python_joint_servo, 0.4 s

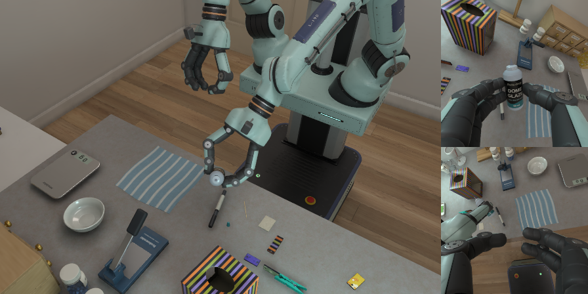R joints 4 22 37 95 -60 68 132, 632 -91 273, 40 12 -91, -23 -95 -23, 26, tips 0 -25 159, 15 23 160, -15 23 160. L joints -37 37 -26 97 -10 13 125, 759 37 153, 64 -20 -74, 16 -91 39, 29, tips 0 25 176, 15 -27 178, -15 -26 178. Torso joints 358. Camera 1286 394 843, -60 -40 -69, -56 83 0
right.servo_j([0.067, 0.376, 0.637, 1.652, -1.047, 1.195, 2.298])
right.gripper.move(0.026)
right.move_thumb(0.000, -0.025, 0.159)
right.move_index(0.015, 0.023, 0.160)
right.move_middle(-0.015, 0.023, 0.160)
left.servo_j([-0.650, 0.652, -0.458, 1.700, -0.180, 0.230, 2.176])
left.gripper.move(0.029)
left.move_thumb(0.000, 0.025, 0.176)
left.move_index(0.015, -0.027, 0.178)
left.move_middle(-0.015, -0.026, 0.178)
torso.move(0.358)

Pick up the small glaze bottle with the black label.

right.servo_j([0.014, 0.456, 0.605, 1.564, -1.097, 1.220, 2.297])
left.servo_j([-0.410, 0.591, -0.189, 1.810, -0.229, -0.048, 2.006])
left.gripper.move(0.014)
left.move_thumb(0.000, 0.003, 0.167)
left.move_index(0.015, -0.009, 0.172)
left.move_middle(-0.015, -0.007, 0.172)
